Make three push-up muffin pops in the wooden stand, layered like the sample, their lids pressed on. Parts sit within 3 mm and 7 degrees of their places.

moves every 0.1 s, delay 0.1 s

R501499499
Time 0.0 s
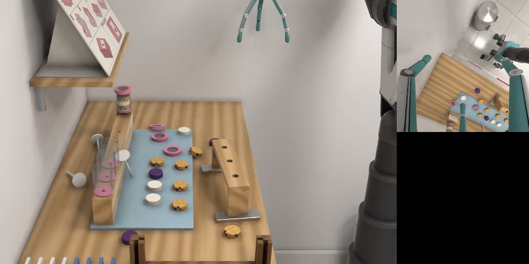C525 R557635737500600500503500400175t500404700i583548700m417548700e649568744

B500501504
B502502515
B503504530
B504506545
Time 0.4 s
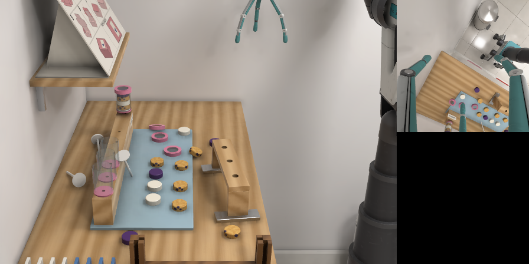C525 R553636735500600500506500400175t500404700i583548700m417548700e646567744

B505508557
B507509566
B507510572
B507511574
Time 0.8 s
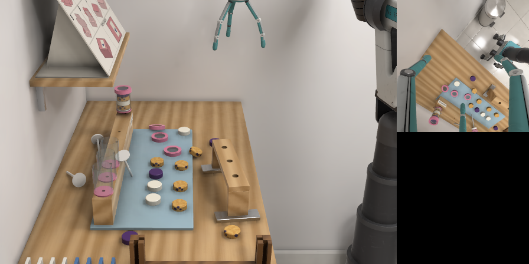C525 R529636714500600500523500403175t500404700i583548700m417548700e621568740

B507510572
R502498499 B507509567
B505508558
B504507546
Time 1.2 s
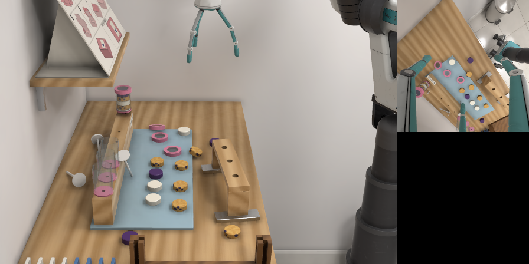C525 R505635684500600500543500410175t500404700i583548700m417548700e590568728

B503504533
B502502517
hold
hold
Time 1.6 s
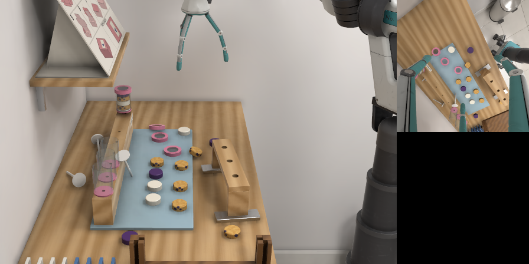C525 R498635671500600500550500413175t500404700i583548700m417548700e576567720

hold
hold
hold
hold
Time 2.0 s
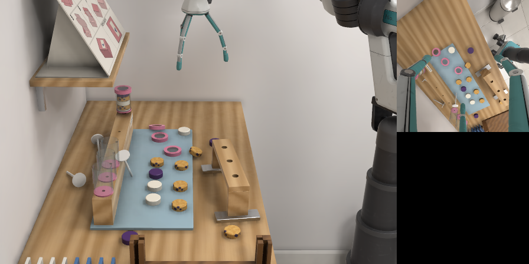C525 R498636672500600500550500413175t500404700i583548700m417548700e576567721

hold
hold
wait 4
Re500505500
Re500508500
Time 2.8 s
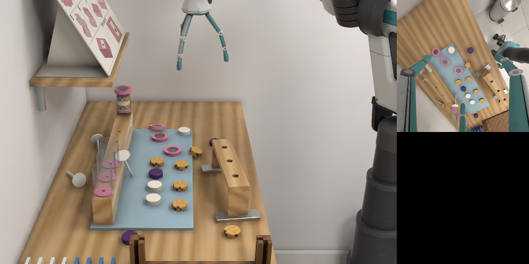C525 R498636671500600500550500413175t500404700i583548700m417548700e576567720

Re500510500
R501497500e500511500
Re499512500
Re499514500
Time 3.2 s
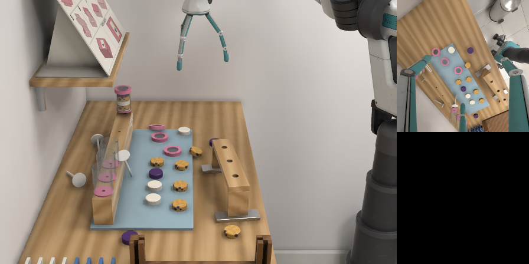C525 R498636671500600500550500413175t500404700i583548700m417548700e576570720

Re498514499
Re498516499
Re498518499
Re497520499
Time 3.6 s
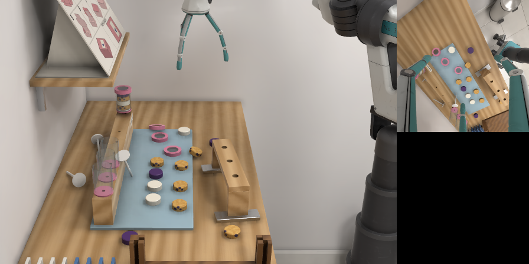C525 R498635671500600500550500413175t500404700i583548700m417548700e575575720

Re497522499
Re496523499
Re495523498
Re494525498
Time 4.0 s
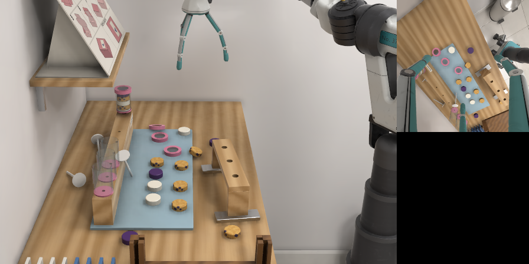C525 R498635671500600500550500413175t500404700i583548700m417548700e574582720

Re494525497
Re492528497
R502498499e492527497
Re492526497
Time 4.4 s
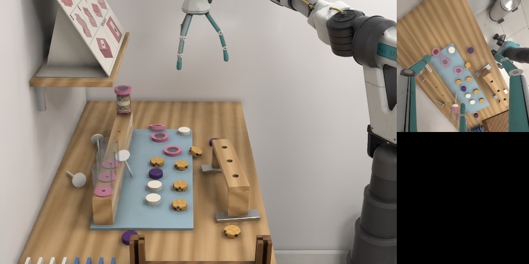C525 R498635671500600500550500413175t500404700i583548700m417548700e572591719

Re493522496
Re494520496
R502499500e497515496
Re500508496
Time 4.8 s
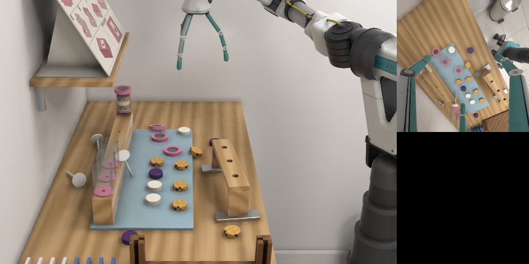C525 R498635671500600500550500413175t500404700i583548700m417548700e569599718

Re503503496
Re504501495
Re503503494
Re503504494
